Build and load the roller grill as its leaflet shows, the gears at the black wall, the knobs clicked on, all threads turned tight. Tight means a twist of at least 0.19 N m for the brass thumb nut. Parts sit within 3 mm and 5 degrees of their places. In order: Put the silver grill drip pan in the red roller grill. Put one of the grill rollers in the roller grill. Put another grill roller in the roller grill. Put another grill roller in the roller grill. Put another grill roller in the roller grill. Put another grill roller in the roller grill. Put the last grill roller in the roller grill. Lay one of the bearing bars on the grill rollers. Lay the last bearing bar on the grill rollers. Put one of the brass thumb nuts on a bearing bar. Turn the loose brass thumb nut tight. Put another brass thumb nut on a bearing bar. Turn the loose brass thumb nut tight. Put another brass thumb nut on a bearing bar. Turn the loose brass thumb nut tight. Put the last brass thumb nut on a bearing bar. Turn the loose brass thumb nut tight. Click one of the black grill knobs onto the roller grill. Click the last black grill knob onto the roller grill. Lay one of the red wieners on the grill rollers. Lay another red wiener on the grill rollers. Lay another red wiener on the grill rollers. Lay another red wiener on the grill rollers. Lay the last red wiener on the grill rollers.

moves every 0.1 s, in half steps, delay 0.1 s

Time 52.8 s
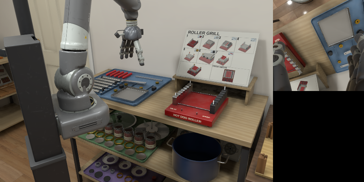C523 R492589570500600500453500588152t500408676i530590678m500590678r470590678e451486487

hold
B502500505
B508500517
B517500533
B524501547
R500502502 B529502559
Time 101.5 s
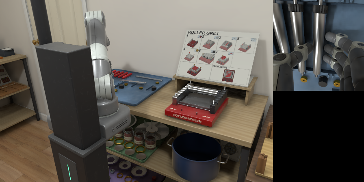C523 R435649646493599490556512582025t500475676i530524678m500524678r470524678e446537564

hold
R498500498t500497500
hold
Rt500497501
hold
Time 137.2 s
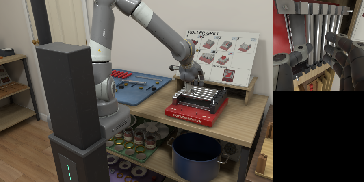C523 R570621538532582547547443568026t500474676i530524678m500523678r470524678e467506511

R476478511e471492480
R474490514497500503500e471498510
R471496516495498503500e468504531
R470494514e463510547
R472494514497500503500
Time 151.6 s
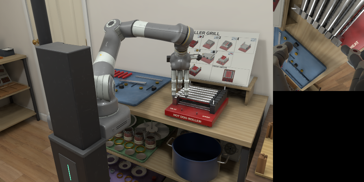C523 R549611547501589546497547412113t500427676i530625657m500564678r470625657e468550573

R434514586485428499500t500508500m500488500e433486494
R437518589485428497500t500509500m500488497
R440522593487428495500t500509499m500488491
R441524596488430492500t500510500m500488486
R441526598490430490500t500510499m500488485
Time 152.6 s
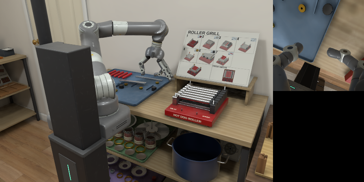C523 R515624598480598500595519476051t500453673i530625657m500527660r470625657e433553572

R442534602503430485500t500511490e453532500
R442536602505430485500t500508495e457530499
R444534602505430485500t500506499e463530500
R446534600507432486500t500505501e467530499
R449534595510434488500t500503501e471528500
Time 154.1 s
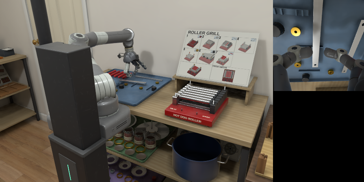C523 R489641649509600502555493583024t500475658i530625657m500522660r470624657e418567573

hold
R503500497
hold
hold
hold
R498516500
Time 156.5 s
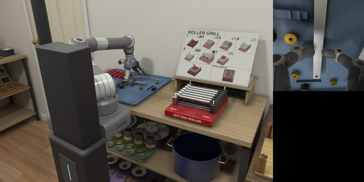C523 R489652649509600502555493583014t500479658i530625657m500516660r470624657e416573575

Rt500516491i500493506m500479485r500493506
Rt500517490i500491508m500476483r500492506
Rt500519490i500492506m500474483r500492506
Rt500519489i500492506r500492506
Ri500493505r500492505
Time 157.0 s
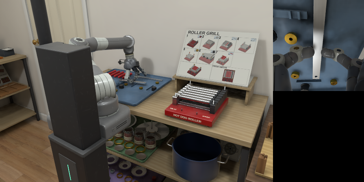C523 R489652649509600502555493583013t500479658i530616664m500516660r470616664e416573575

Ri500497502r500492505
R500494500r500492505
R500482500r500492505
R503468493502502500500r500492505
R508460482500506500500r500492504
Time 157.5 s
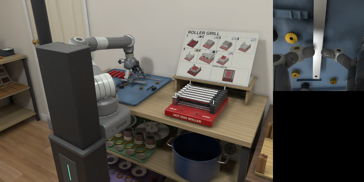C523 R489651649509600502555493583013t500480659i530605672m500516660r470604672e416572575

R518454461500510500500
R529452436500516502500e488466480
R537450414500522502500r500497501
R543452403498526502500
R546454398497526503500e495458475
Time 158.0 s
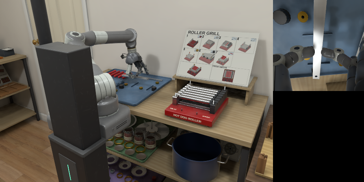C523 R494639636509600502565493576013t500480659i530605672m500516660r470596676e414563570

R547456396498528502500e499462478
R552460397498528502500e504466483
R558462398496530501500
R565466402497530503500
R572470405498532502500e538474504
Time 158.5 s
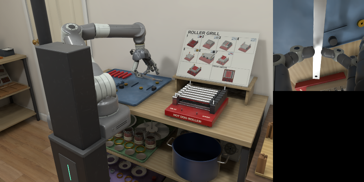C523 R507627607507600500582494556013t500480659i530605672m500516660r470594676e414552564

R578476408498532502500e548484512
R584480413498534502500e559486518
R589482418498534502500e570486520
R594484421498534500500e578490522
R594490423500534500500e584494521
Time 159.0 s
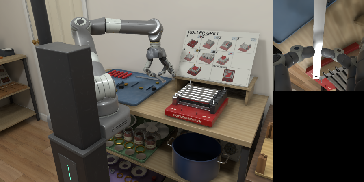C523 R528621582504600499596497528013t500480659i530605672m500516660r470594676e428546567

R597492428500534502500e592498521
R600494430500534502500e600504520
R602496431500534500500e603508515
R601498436502534500500e606512508
R601500438502534500500t500519487m500474484e609516501
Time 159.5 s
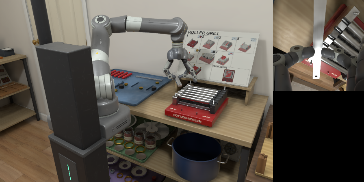C523 R555619561501600498600499495013t500480659i530605672m500516660r470594676e456546571

R603502437502532500500e611518495
R603504437502532500500e612522488
R601506438502534498500e609526483
R600510440502532498500e606530478
R591512446502530500500e597532475
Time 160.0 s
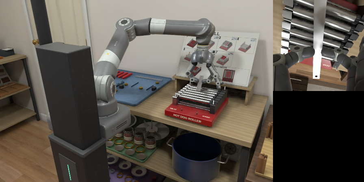C523 R585620542499600499592500461013t500480659i530605672m500516660r470594676e493553566

R582518452502526498500e584534474
R562522464502520498500e561530479
R535526480502512498500e535526491
R515520493502506498500
R504510499
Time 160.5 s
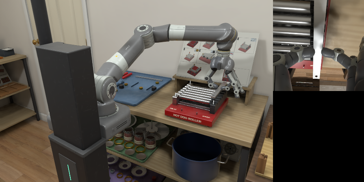C523 R602625531498600500583501444013t500480659i530605672m500516661r470594676e508559561

hold
hold
hold
hold
R500498500
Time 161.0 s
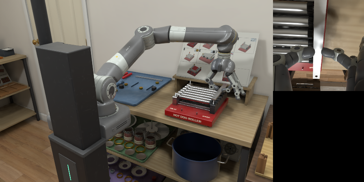C523 R602627531499600501583501444013t500480659i530605672m500516661r470594676e509560561

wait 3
R498504500
R496510501500500498500
R498516500
R500518500
R500522500
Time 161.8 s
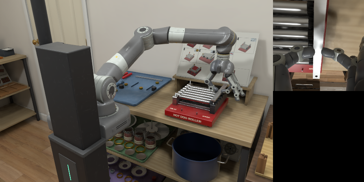C523 R602629531500600500583500444013t500480659i530605672m500516661r470594676e508561562

R500520500
R500512502
hold
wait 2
Rt500510494i500501499m500486493
Rt500499500i500501500m500499500
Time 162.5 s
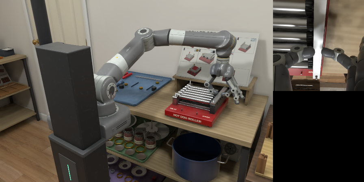C523 R602633531500600500583500444013t500480659i530605672m500516661r470594676e508563563

Rt500498500i500501500m500501500
Rt500497500m500503500
Rt500496500m500505500
Rt500494500i500507495m500507500r500511494
Ri500512491r500517491
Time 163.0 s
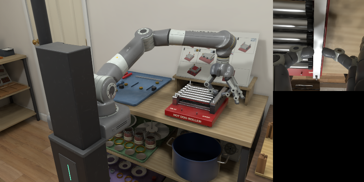C523 R602633531500600500583500444017t500478659i530605672m500518661r470594676e508563563

Rt500498499i500509493r500517491
Ri500514489r500516490
Rm500501499r500514490
R500492500i500510492r500511491
R500480498i500506495r500507494
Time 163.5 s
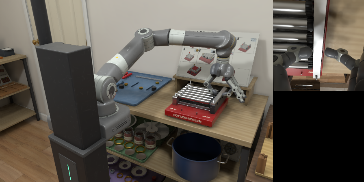C523 R602633531500600500583500444026t500474658i530615665m500523661r470617663e508563563

R493462495i500505496
R482444494r500505496e487470495
R473438489i500505496
R468438486i500505495r500503497
R470450486
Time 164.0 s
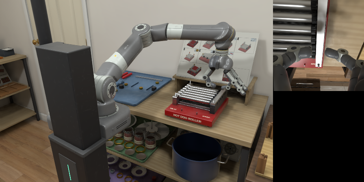C523 R598621530501600500583500444027t500474658i530621660m500524660r470624658e505556562

R478464490
R489480496i500505496
R496492499
hold
Ri500501499
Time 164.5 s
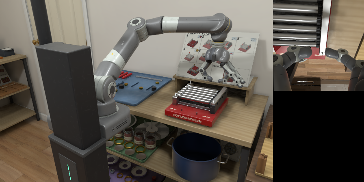C523 R593613528501600500583500444027t500474658i530624658m500524660r470625657e500550560

hold
R495500507500502500500t500491500m500509500
R484500522500508500500t500487505m500517509
R470500543500514500500t500481515m500519517e469516527
R456500563500520500500t500472517m500525516e453524539
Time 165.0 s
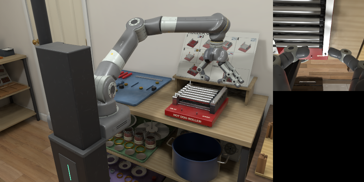C523 R590613533500600501579500439053t500463663i530625657m500539669r470625657e496551564

R444504582500526500500t500469513m500526509e438528546
R434506594500532500500t500473506m500525503e428532548
R429508601498534502500e424540547
R428508603498532502500e425546543
R429512601500532502500t500496499
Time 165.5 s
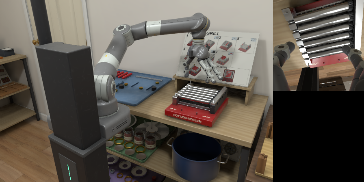C523 R575614556501600500560499420117t500429677i530625657m500569678r470625657e481559575

R429514601500534502500
R429514601500534502500
R430518603500532502500e441556523
R429520601500532502500
R431520600500534502500
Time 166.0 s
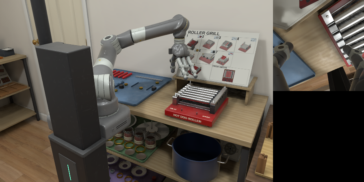C523 R556618584501600499532499405120t500427676i530625657m500571678r470625657e461573583

R431520600500534502500
R431522600500532502500
R429526601500532502500e462542504
R431526600502532502500e465532501
R431528600502532502500e469518498
